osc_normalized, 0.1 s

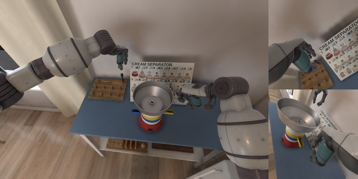R 515 -497 217, 0 0 -100, 87 49 -1, 4, tips 24 41 133, 27 76 135, 9 54 92. L 810 -172 288, 1 -1 -100, -96 30 -2, 35, tips 21 -30 153, 34 -85 154, 9 -86 154. Base. Camera 147 -222 810, 65 -1 -76, -8 -99 -6

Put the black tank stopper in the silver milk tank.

[0.000, 0.000, 0.000, 0.000, 0.000, 0.000, 0.94, 0.000, 0.000, 0.000, 0.000, 0.000, 0.000, 0.000, 0.000, 0.000, 0.134, 0.031, -0.032, 0.014, 0.002, 0.018, 0.41, 0.000, 0.000, 0.000, 0.000, 0.000, 0.000, 0.000, 0.000, 0.000, 0.000, 0.000, 0.000]
